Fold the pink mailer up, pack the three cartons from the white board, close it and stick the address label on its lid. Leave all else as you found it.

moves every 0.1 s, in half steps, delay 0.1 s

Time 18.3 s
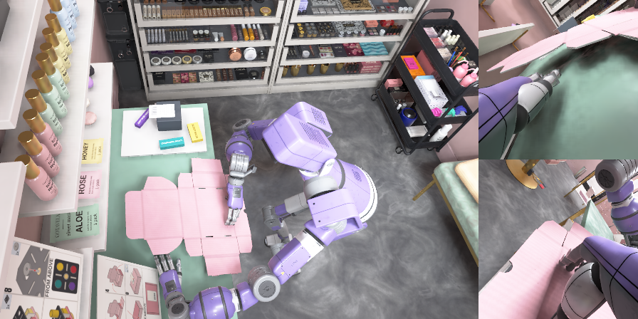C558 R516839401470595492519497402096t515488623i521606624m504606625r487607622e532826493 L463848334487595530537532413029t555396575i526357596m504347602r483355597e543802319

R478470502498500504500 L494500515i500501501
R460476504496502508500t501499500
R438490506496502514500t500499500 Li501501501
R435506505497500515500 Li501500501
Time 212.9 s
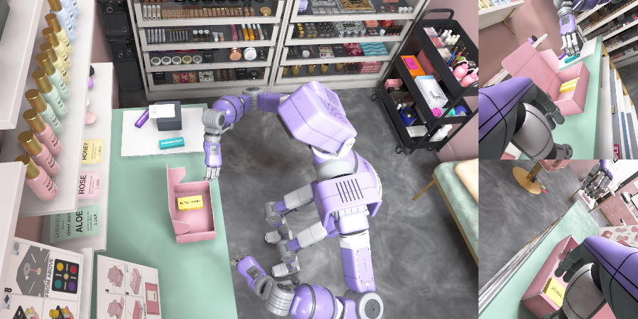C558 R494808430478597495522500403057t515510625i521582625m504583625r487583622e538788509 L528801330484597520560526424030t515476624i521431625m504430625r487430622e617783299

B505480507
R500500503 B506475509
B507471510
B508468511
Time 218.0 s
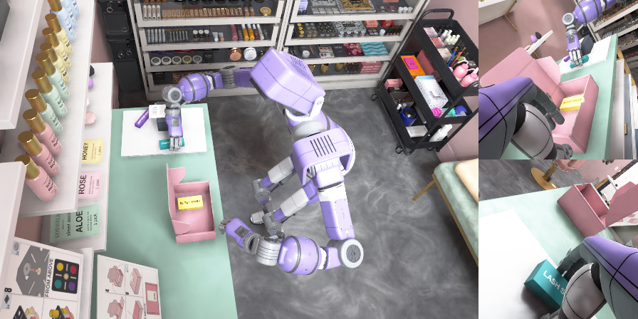C558 R452834480479597493533500406057t515510625i521582626m504582625r487584622e513791543 L517801362482597518568526431030t515475624i521431625m504430625r487430622e609783340

Rt500504500i500495500m500495500r500495500
Rt500504500i500495500m500495500r500495500
Rt500504500i500495500m500495500r500494500
Rt500504500i500495500m500495500r500494500
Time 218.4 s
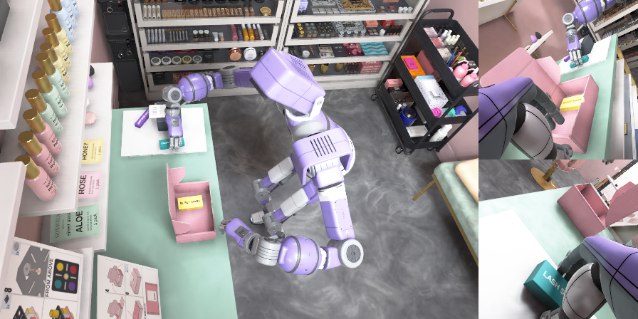C558 R452834480479597493533500406047t515515625i521577626m504576625r487578622e513791543 L517801362482597518568526431030t515475624i521431625m504430625r487430622e609783340

Rt500505500i500494500m500495500r500494500
Rt500505500i500494500m500495500r500494500
Rt500501500i500494500m500495500r500494500
Rt500503499i500498499m500499499
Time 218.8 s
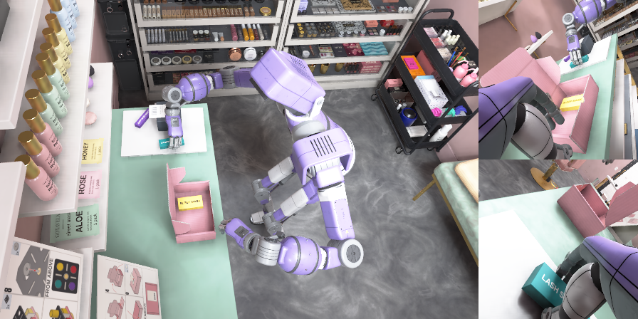C558 R452834480479597492533500406037t515519625i521572626m504571626r487570622e513791543 L517801362482597518568526431030t515475624i521431625m504430625r487430622e609783340

Rt500509498i500496499r500498499
Rt501515497i500495498m500499499r500498499
hold
Rt500513498i500493499m501497500r500498500
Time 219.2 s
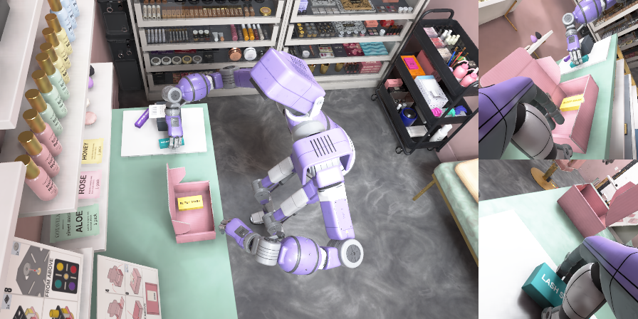C558 R452834480479597493533500406036t516519624i521571625m504570625r487568622e513791543 L517801362482597518568526431030t515475624i521431625m504430625r487430622e609783340

hold
Rt499512498
Rm500497499r500497499
hold
R500498500
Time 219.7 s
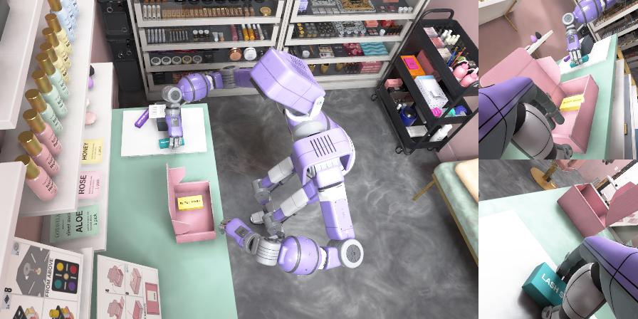C558 R452834480479597493533500406035t516520624i521571626m504570625r487568622e513791543 L517801362482597518568526431030t515475624i521431625m504430625r487430622e609783340

R500478500
R500456500
R500438500
R503426500
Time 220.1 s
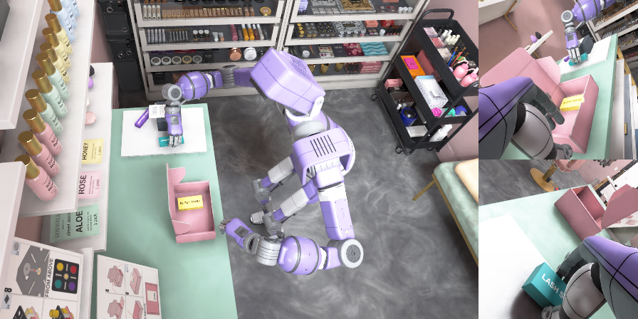C558 R452829480479597493533500406035t516520624i521571626m504570625r487568622e513789544 L517801362482597518568526431030t515475624i521431625m504430625r487430622e609783340

R511416504
R526420500
R545446469500502500500
R562478433500506500500
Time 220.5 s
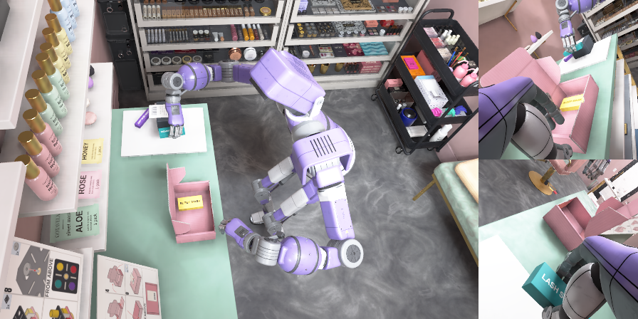C558 R455812480478597493533500406035t516520624i521571626m504570625r487568622e511784547 L517801362482597518567526431030t515475624i521431625m504430625r487430622e609783340

R571498413499506498500
R573502406499506498500
R572504407500506500500
R573502406500504500500
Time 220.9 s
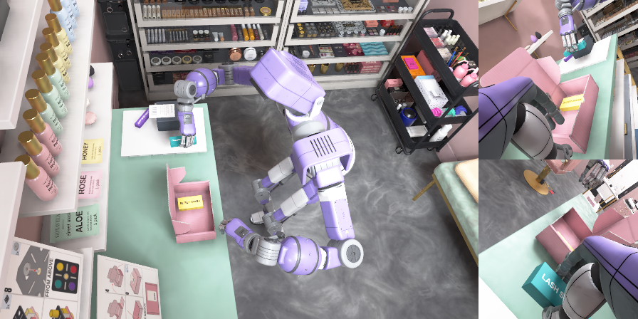C558 R470809463478597494529500404035t516520624i521571626m504570625r487568622e511787543 L517801362482597518568525431030t515475624i521431625m504430625r487430622e609783340

R572502407499504498500
R575502405499506498500
R573502406498506501500
R568502412498506501500
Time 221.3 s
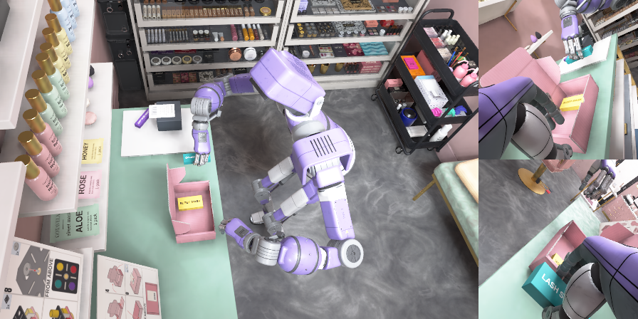C558 R485810443478598495525501403035t516520624i521571626m504570625r487568622e507794530 L517801362482597518568525431030t515475624i521431625m504430625r487430622e609783340

R543502445
hold
hold
hold
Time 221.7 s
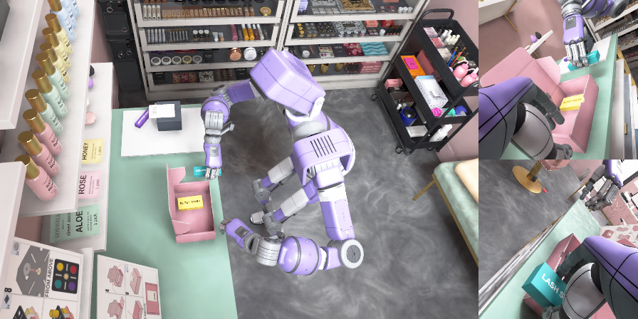C558 R495810430478597495522500402035t516520624i521571626m504570625r487568622e505798519 L517801361482597518567525431030t515476624i521431625m504430625r487430622e609783340

R495504455
R491508408
R488510389
R488510392
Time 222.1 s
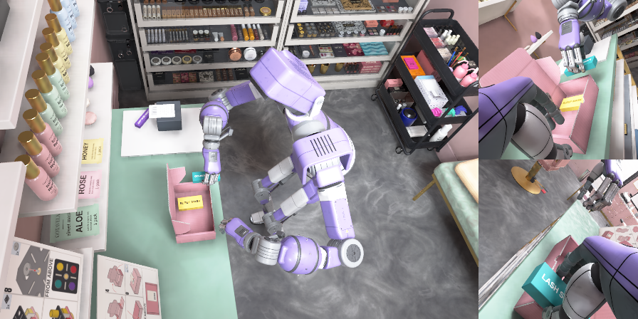C558 R494811421478597495522500403035t516520624i521570626m504570625r487568622e503798510 L517801362482597518568525431030t515475624i521431625m504430625r487430622e609783340

R481512403
R472516410
R466522415
R465526423
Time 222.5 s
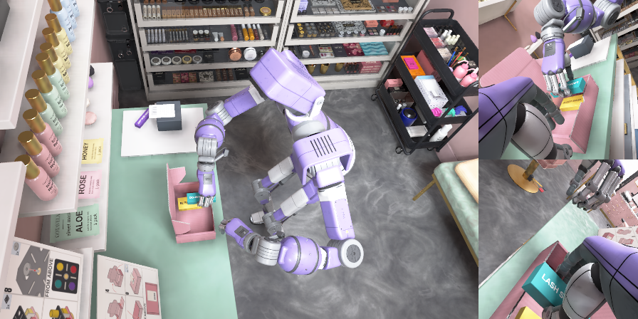C558 R489814399478598496522501403035t516520624i521570626m504570625r487568622e501797491 L517801362482597518568525431030t515475624i521431625m504430625r487430622e609783340

R475540446t498512498r501498499
R484556470
R493570488
R498572497
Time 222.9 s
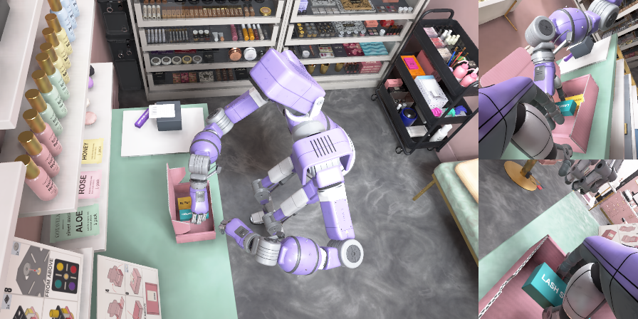C558 R484823387478598496522501403035t515520624i521570626m504570625r488568622e503796481 L517801362482597518568525431030t515475624i521431625m504430625r487430622e609783340

R500556500
R498534501
R501518502
hold
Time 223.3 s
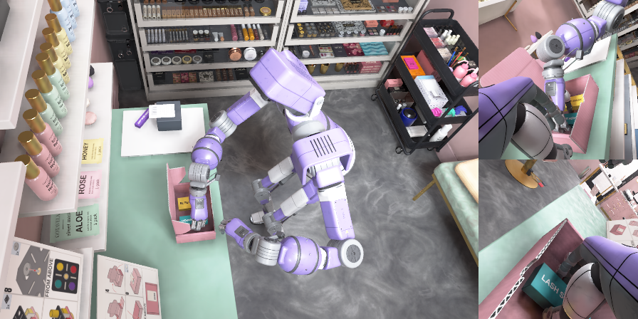C558 R483835386478597495522500403035t514520624i521570626m504570625r488569622e506800481 L517801362482597518568525431030t515475624i521431625m504430625r487430622e609783340

hold
Rt501512498r500498500
Rt501509499i500495499m500498499r500499500
Rt500503500i500498500m500499500
Rt499500500i500501500m500501500r500501500
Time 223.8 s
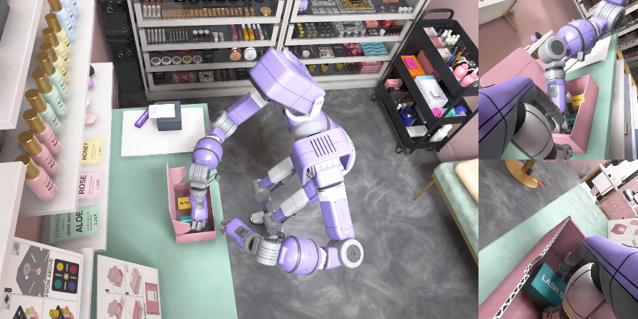C558 R483836386478597495522500403036t515519624i521570626m504570625r488569622e506800481 L517801362482597518568526431030t515475624i521431625m504430625r487430622e609783340

Rt500499500m500502500
Rt500499500i500502500m500502500r500502500
Rt500498500i500503500m500503500r500503500
Rt500496500i500507500m500505500r500506500
Rt500497500i500505500m500505500r500507500
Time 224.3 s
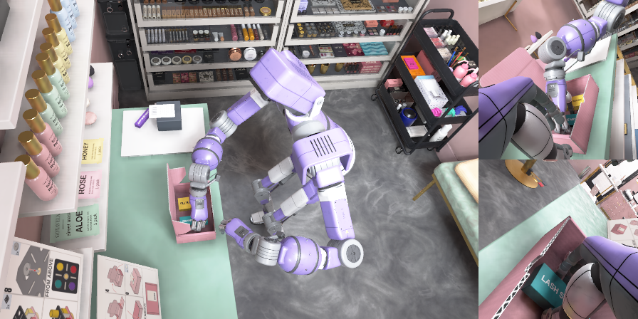C558 R483836386478597495522500403040t515517625i521573626m504572625r488571622e506800481 L517801362482597518568526431030t515475624i521431625m504430625r487430622e609783340

Rt500500499
Rt500502500
hold
hold
R500494500
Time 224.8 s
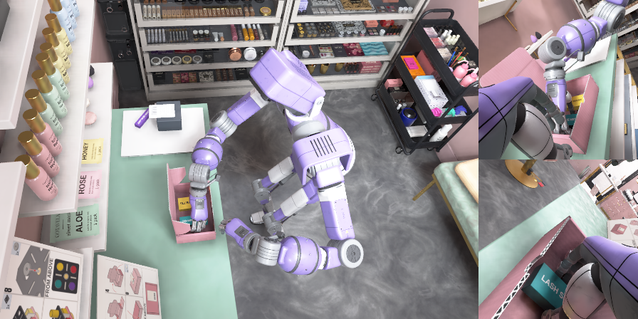C558 R483836386478597495522500403046t515516624i521577626m504577625r488578622e506800481 L517801362482597518568526431030t515475624i521431625m504430625r487430622e609783340

R500462500
R500428500
R507416505
R520420509
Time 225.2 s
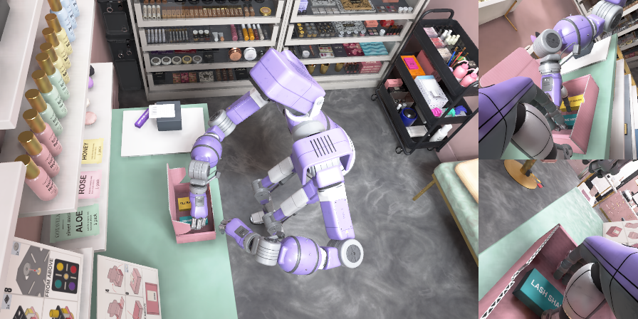C558 R483828386478597495522500403046t515517625i521577626m504577625r488578622e504798481 L517801362482597518568526431030t515475624i521431625m504430625r487430622e609783340

R549438523
R571456538
R552474569
R519488595
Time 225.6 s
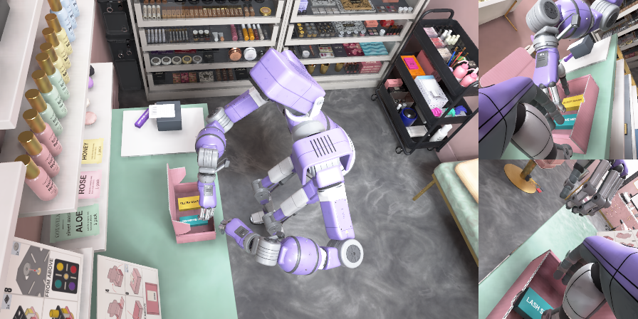C558 R493813391478597495522500403046t515517625i521577626m504577625r488578622e502796483 L517801362482597518567526431030t515475624i521431625m504430625r487430622e609783340

R499496608
R496496608
R496496608
R491496607502504499500
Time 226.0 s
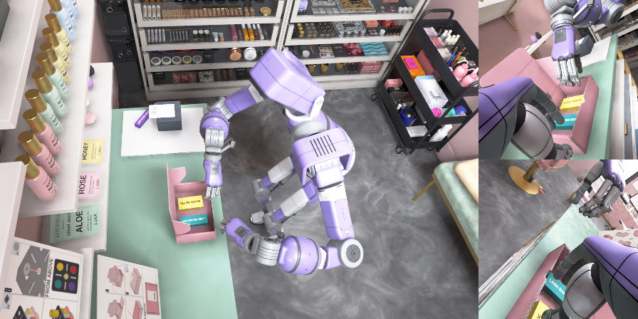C558 R496811413477597494522500403046t515517625i521577626m504577625r488578622e503799503 L517801362482597518567526431030t515475624i521431625m504430625r487430622e609783340

R469496599502520499500
R445496585502538499500
R429498574502552499500
R421498571502562499500
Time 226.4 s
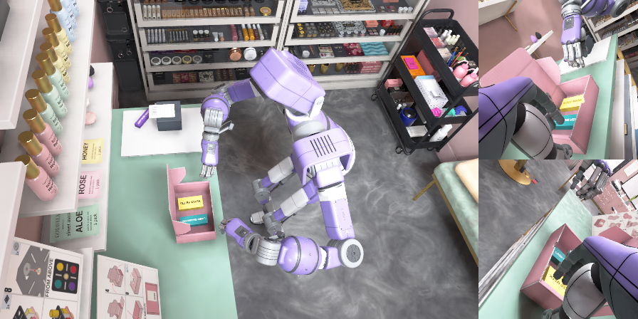C558 R490810435477597498507500400046t515517625i521577626m504577625r488578622e506798523 L517801362482597518567526431030t515475624i521431625m504430625r487430622e609784340

R417496569500564500500
R416496567500564500500
R414496569501564502500
R417496569501564502500
